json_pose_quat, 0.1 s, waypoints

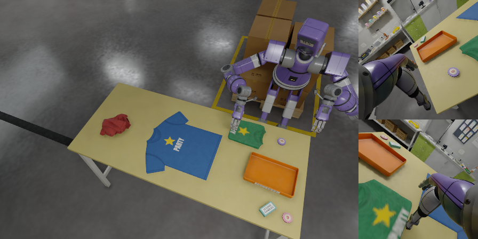R 531 -276 148, 0 0 -100, 100 0 0, 96, tips 15 -12 123, 21 106 124, 4 106 125, -13 107 122. L 413 172 214, 0 0 -100, -100 0 0, 96, tips 15 12 123, 21 -106 124, 4 -106 125, -13 -107 122. Base. Camera 1499 -210 1432, -53 -28 -80, -40 92 -5
{"right": {"position": [0.531, -0.276, 0.148], "rotation": [0.000, 0.707, 0.707, 0.000], "gripper": 0.096, "thumb": [0.015, -0.012, 0.123], "index": [0.021, 0.106, 0.124], "middle": [0.004, 0.106, 0.125], "ring": [-0.013, 0.107, 0.122]}, "left": {"position": [0.413, 0.172, 0.214], "rotation": [0.001, 0.707, -0.707, -0.001], "gripper": 0.096, "thumb": [0.015, 0.012, 0.123], "index": [0.021, -0.106, 0.124], "middle": [0.004, -0.106, 0.125], "ring": [-0.013, -0.107, 0.122]}, "base": [0.000, 0.000, 0.000]}

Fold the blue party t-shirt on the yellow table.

{"right": {"position": [0.530, -0.275, 0.149]}, "left": {"position": [0.413, 0.173, 0.214]}, "base": [0.010, -0.047, 0.000]}
